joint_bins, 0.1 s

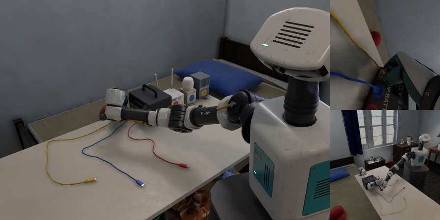R joints 33 52 49 -8 -78 28, 321 -798 40, -61 -27 -74, 40 -92 0, 3, tips 15 34 124, 16 59 126, 7 45 62, -10 43 56, -22 42 50. Torso joints 244. Base. Camera 447 443 767, -21 -84 -51, -97 25 -1

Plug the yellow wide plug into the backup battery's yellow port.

128 128 128 128 128 128 0 128 128 128 128 128 128 128 128 128 128 128 128 128 128 128 128 128 128 128
